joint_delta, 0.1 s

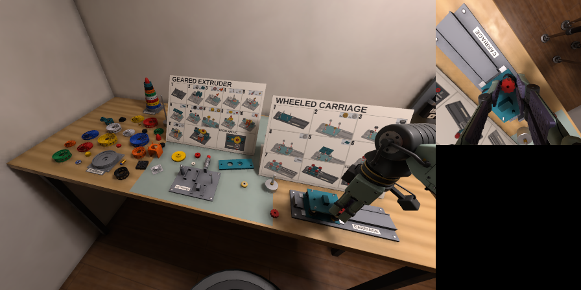R joints 99 110 -84 116 -69 86 144, 560 -262 75, 0 0 -100, -80 60 0, 29. Torso joints 604. Base. Camera 238 21 522, 73 18 -65, 24 -97 0

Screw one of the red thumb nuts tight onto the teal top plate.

R493466519497479534222500 B500500500
